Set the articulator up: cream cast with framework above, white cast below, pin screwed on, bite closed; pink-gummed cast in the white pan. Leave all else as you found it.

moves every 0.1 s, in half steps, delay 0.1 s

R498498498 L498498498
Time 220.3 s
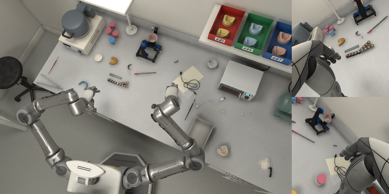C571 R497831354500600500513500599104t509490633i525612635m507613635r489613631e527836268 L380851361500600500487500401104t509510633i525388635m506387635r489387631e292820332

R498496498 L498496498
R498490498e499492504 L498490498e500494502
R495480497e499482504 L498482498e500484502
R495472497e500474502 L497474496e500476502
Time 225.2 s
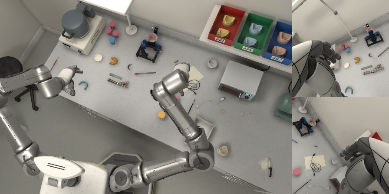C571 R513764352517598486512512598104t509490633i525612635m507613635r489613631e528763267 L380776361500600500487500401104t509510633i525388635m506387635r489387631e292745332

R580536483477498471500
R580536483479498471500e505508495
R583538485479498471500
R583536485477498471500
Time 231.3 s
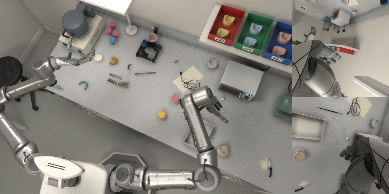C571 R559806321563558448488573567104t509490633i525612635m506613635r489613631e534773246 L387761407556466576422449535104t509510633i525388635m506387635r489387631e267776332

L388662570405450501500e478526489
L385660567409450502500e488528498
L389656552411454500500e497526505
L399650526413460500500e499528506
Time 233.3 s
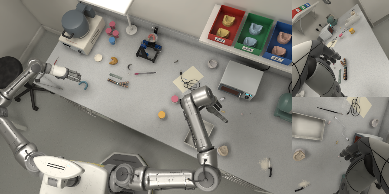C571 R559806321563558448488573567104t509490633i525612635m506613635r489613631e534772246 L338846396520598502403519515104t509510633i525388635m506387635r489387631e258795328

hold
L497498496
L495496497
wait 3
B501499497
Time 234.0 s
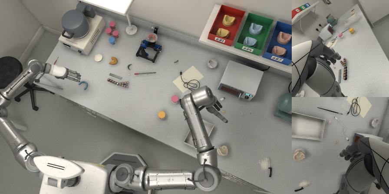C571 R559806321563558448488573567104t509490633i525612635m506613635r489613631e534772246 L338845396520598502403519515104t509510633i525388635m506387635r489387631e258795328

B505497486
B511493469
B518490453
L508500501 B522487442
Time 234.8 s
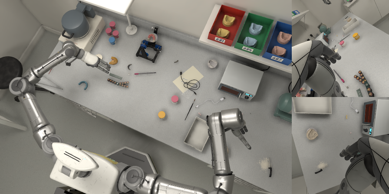C571 R586807286549558434505573568104t509490633i525612635m506613635r489613631e543772222 L390845413520598497409519538104t509510633i525388635m506387635r489387631e292795363

B509494473
B505498490
B509499500
B519498502
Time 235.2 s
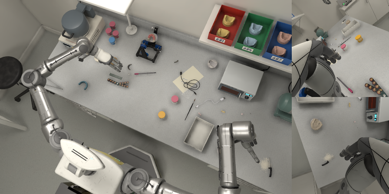C571 R592806275544558431509573568104t509490633i525612635m506613635r489613631e544772211 L405845414519598496412519544104t509510633i525388635m506387635r489387631e307795375

B530496502
B540495503
B547494504
B549493504
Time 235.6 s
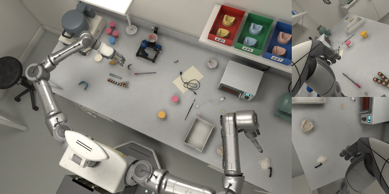C571 R599806289545558432509573568104t509490633i525612635m506613635r489613631e551773223 L411845427520598496412519543104t509510633i525388635m506387635r489387631e313795385

B548494503
B545495503
B539495503
B530496502
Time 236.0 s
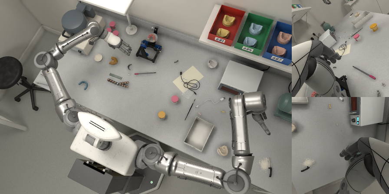C571 R609806308546558432508573568104t509490633i525612635m506613635r489613631e562772241 L420845444520598496411519542104t509510633i525388635m506387635r489387631e322795401

B519497501
B509499501
hold
hold
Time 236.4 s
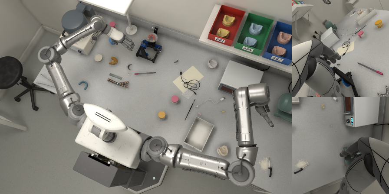C571 R613807315546558432508573568104t509490633i525612635m506613635r489613631e567772250 L423845450519598496411519542104t509510633i525388635m506387635r489387631e326795408

hold
hold
hold
hold
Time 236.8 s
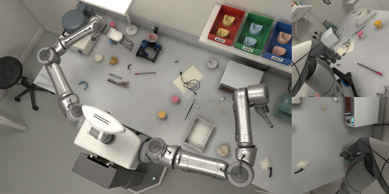C571 R613806315546558432508573568104t509490633i525612635m506613635r489613631e567772250 L422845450520598497411519542104t509510633i525388635m506387635r489387631e326795408

hold
hold
R464516514512500510500t500503501i500497501m500496500r500497500 L515522518t500497501i500503501m500503500r500503500
R430538533524500521500t501507501i500493501m500493500r500493500 L533548541t501493501i500507501m500507500r500507500
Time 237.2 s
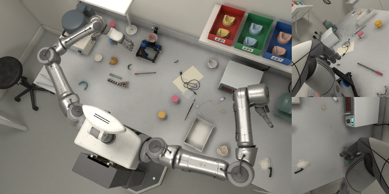C571 R612807315545559433508573568104t509490633i525612635m506613635r489613631e567772250 L423845450520598497411519542104t509510633i525388635m506387635r489387631e326795408

R418550543528500526500t502510500i500490500m500490500r500490500 L542560550t502490500i500510500m500510500r500510500
R416550544530500526500t502511500i500490500m500489500r500489500 L540558550t502489500i500510500m500511500r500511500
R413548538530500524500t502509499i500491499m500489500r500489500 L540558546t502491499i500509499m500511500r500511500
R411548536530498524500t501509500i500491500m500489500r500489500 L537560543t501491500i500509500m500511500r500511500e577536524
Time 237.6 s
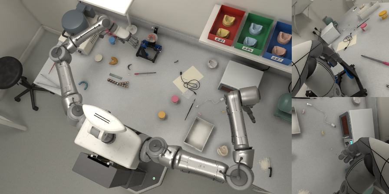C571 R595818325534577447496558581083t511502634i525601636m506601635r489601631e566772247 L431858461520598496411520542083t511498634i525399636m506399635r489399631e338803414

R412546542530496522500t502510500i500490500m500489500r500489500 L534564537t502491500i500510500m500511500r500511500
R412544548530496522500t502510500i500489500m500489500r500489500 L531564528t502490500i500511500m500511500r500511500
R414540556527496520500t502511500i500489500m500489500r500489500 L516544514t502489500i500511500m500511500r500511500
R417534562527494518500t502511500i500489500m500489500r500489500 L505516503t502489500i500511500m500511500r500511500
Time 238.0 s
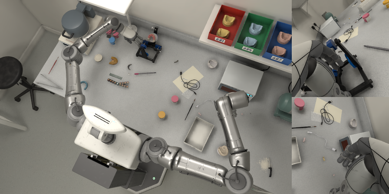C571 R576828335523591464486539591058t513513634i525588636m506587635r489588631e564772243 L439871468520598496411520542058t512487634i525412636m506413635r489412631e352811418

R417526566527492516500t502510501i500490500m500495500r500495500 L498498500502500500500t502490501i500510500m500507500r500505500
R418520570527492514500i500495500m500495500r500495500 Lt501492501i500505500m500505500r500505500
R423516577524490512500t500502500i500496500m500496500r500496500 Lt500498500i500504500m500504500r500504500
R424516581524488512500m500499500 Li500501500m500501500
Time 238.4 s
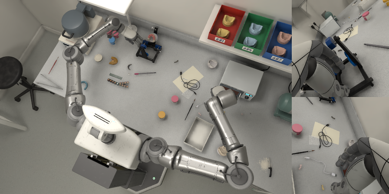C571 R559834350515597482478521595038t514524634i525577636m506579635r489579631e566773247 L439872468520598496411519542037t514475635i525423636m506422635r489421631e354812418

R424516581522488511500t501508498i500493499m500497499e522516559 Lt500493498i500506499m500503499
R423514579522488511500t500501500i500499500m500499500 Lt500499500i500501500m500501500
R423512579522486509500t500505499i500498499m500498499 Lt500496500i500503500m500502500
R423514577519486507500t499497501i500503501m500500501 Lt500502501i500498501m500500501
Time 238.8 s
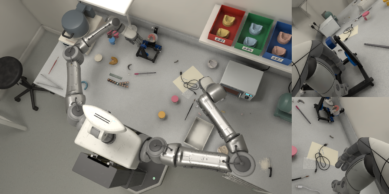C571 R544838368508600497469505595031t515528634i525573635m506576635r489576631e571777259 L439872469520598496411519542031t515473634i525426635m506425635r489424631e354812418

R423516579519484507500i500502500 Li500498500
R424516581517484507500 Li500498500m500499500
R422516581517482505500
R421516579515482504500
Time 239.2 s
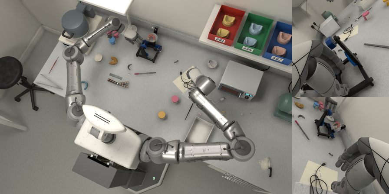C571 R528841386503599510458493591034t514525634i525575635m506576636r489576631e574784275 L439872469520598497411519542033t515474634i525424636m506424636r489424631e354812418

R423514579513480504500
R424514581513480504500e490540601 L497498496
R424514581512478502500
R422514581511478502500
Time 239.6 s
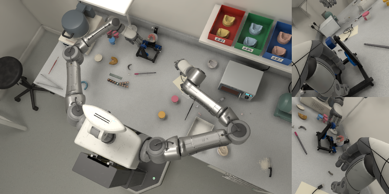C571 R513845403499598518446484583034t514525634i525576635m506576636r489576631e574793295 L439872469520598496411519542033t515474634i525424636m506424635r489424631e353812418

R424516583509476503500
R424516583506476501500
R426516583504474501500
R426518583504474501500
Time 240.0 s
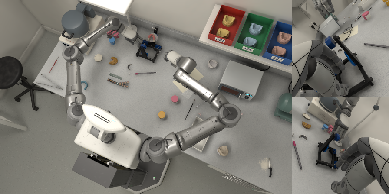C571 R497849421494598521433480571034t514525634i525576635m506576636r489576631e567799317 L439872469520598496411519542033t515474634i525424636m506424635r489424631e353812418

R430524582502474502500
R434534583500472500500
R442546582498472500500
R450558579498472500500
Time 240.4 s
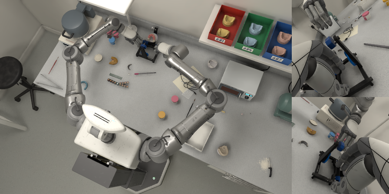C571 R483855439489598519420480557034t514525634i525576635m506576636r489576631e554803338 L439872469520598496411519542033t515474634i525424636m506424635r489424631e353812418

R459574563496474501500
R469578545496480501500e415556562
R481554523498488500500
R493518505502496500500
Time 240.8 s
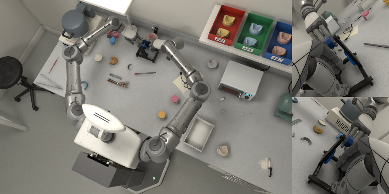C571 R475871451485598512412481543034t514525634i525576635m506576636r489576631e537815353 L439872469520598496411519542033t515474634i525424636m506424635r489424631e353812418

hold
hold
hold
hold
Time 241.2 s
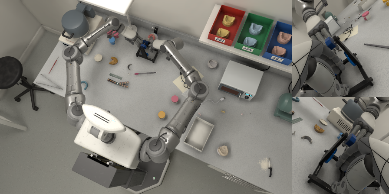C571 R474872451485598513411481542034t514525634i525576635m506576636r489576631e535816355 L439872468520598496411519542033t515474634i525424636m506424635r489424631e353812418

R502498498 L502498498
R503496495 L504498497
hold
hold
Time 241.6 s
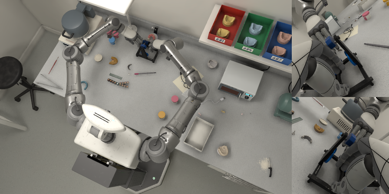C571 R474872452485598513411481542034t514525634i525576635m506576636r489576631e535816355 L439872469520598496411520542033t515474634i525424636m506424635r489424631e353812418

hold
hold
R497534505 L508532497
R492566511 L516564497
R490576512 L518574497e543540501
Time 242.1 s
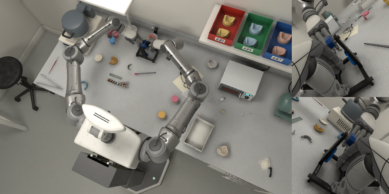C571 R474874452485598513411481542034t514525634i525576635m506576636r489576631e534818355 L439874469520598497411519542033t515474634i525424636m506424635r489424631e354814418

R491562507 L514560498
R494546501 L509544494
R494532499 L507534493
R496524499 L505522495
